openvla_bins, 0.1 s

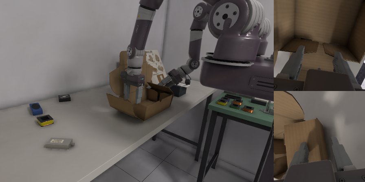R 153 -24 1062, -78 61 18, 47 37 80, 49. L -22 36 844, -7 95 31, 77 25 -59, 62. Base. Camera 379, 7 -95 -30

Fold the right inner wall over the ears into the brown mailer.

121 131 120 134 130 124 133 128 128 128 128 128 128 169 128 128 128
